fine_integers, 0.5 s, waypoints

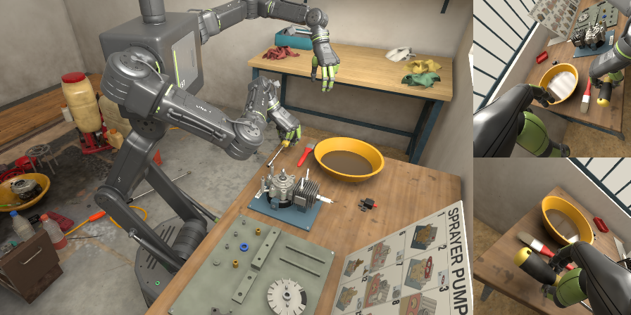R 406 129 862, 2 3 -100, 96 -27 1, 18, tips 15 30 124, 23 65 124, 5 62 125, -10 42 56, -22 41 52. L 493 278 1029, 0 -1 -100, -49 87 -1, 77, tips 15 -1 124, 24 -92 125, 6 -93 125, -10 -41 66, -21 -39 60. Base. Camera 458 -805 1476, -20 78 -60, 97 24 -2
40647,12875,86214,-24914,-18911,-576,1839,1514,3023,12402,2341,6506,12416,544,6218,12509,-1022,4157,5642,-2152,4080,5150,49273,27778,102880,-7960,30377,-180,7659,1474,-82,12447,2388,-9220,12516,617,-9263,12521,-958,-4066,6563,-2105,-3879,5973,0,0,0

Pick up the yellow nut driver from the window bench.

40705,12867,87913,-24928,-18909,-545,353,1664,5630,11402,2235,5511,12106,509,4753,11843,-1032,4268,5584,-2111,4085,5135,49267,27787,102868,-7962,30382,-179,7651,1509,-55,12451,2373,-9286,12586,594,-9291,12565,-960,-4071,6532,-2126,-3924,5933,-6,-26,-1
